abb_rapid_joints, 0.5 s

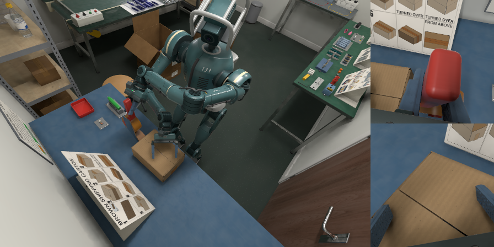R joints 48 7 -73 94 -157 55 32, 475 164 119, 51 60 -62, 77 -64 0, 110. L joints 104 -6 -99 88 -119 94 96, 503 -83 287, 69 18 -70, 10 -98 -16, 22. Torso joints 429. Base. Camera 748 453 1019, -46 -33 -82, -71 70 11
T_ROB_R: MoveAbsJ [48.4,6.6,-72.8,93.5,-156.6,54.8,32.1], vmax, fine, tool0;
T_ROB_R: g_MoveTo 110.0;
T_ROB_L: MoveAbsJ [104.5,-6.0,-99.2,87.9,-118.7,94.2,95.6], vmax, fine, tool0;
T_ROB_L: g_MoveTo 22.4;
Set_torso [429.4];
Set_base [0.0,0.0,0.0];

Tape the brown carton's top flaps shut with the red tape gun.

T_ROB_R: MoveAbsJ [48.3,6.1,-73.5,91.8,-156.0,55.3,31.7], vmax, fine, tool0;
T_ROB_L: MoveAbsJ [107.7,-5.2,-96.6,87.3,-116.2,96.7,92.5], vmax, fine, tool0;
T_ROB_L: g_MoveTo 0.1;
Set_base [0.0,-0.1,0.0];
